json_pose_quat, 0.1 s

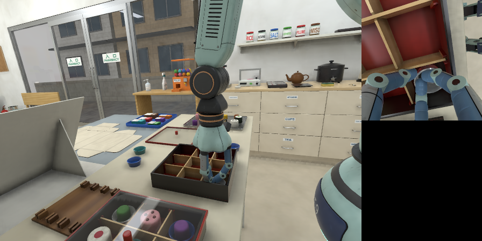R 308 -33 33, -1 0 -100, -71 71 1, 6, tips 0 -17 147, 8 4 146, -8 4 146. Base. Camera 206 392 320, 38 -88 -27, -92 -38 -7
{"arm": {"position": [0.308, -0.033, 0.033], "rotation": [0.004, 0.382, -0.924, -0.001], "gripper": 0.006, "thumb": [0.000, -0.017, 0.147], "index": [0.008, 0.004, 0.146], "middle": [-0.008, 0.004, 0.146]}, "base": [0.000, 0.000, 0.000]}

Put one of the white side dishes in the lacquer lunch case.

{"arm": {"position": [0.308, -0.033, 0.034], "gripper": 0.007, "thumb": [0.000, -0.019, 0.145], "index": [0.007, 0.004, 0.146], "middle": [-0.007, 0.004, 0.146]}}
